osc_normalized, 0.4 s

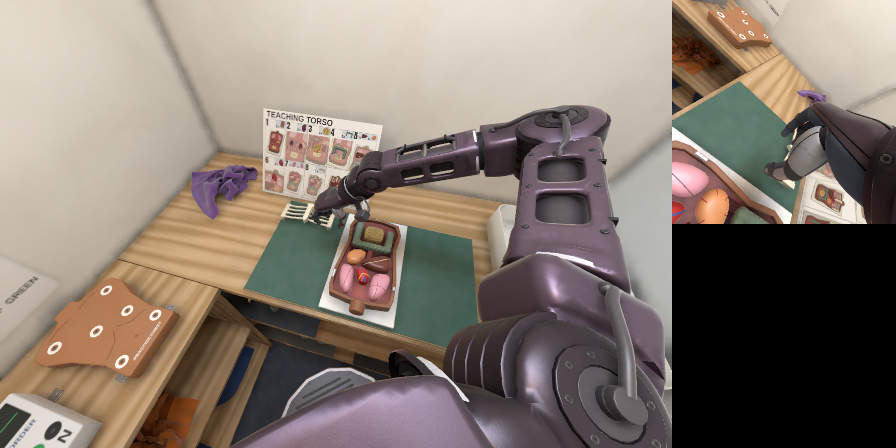R 468 -166 192, -1 -2 -100, 61 79 -2, 27, tips 13 12 104, 13 67 105, 6 37 62, -8 34 55, -18 33 48. Base. Camera 119 -33 676, 56 -24 -79, -40 -91 0

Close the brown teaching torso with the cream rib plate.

[0.583, 0.028, 0.002, 0.011, -0.001, -0.012, 0.33, 0.000, 0.000, 0.000, 0.000, 0.000, 0.000, 0.000, 0.000, 0.000, 0.000, 0.000, 0.000, 0.001, -0.001, 0.007, 0.000, 0.000, 0.000]
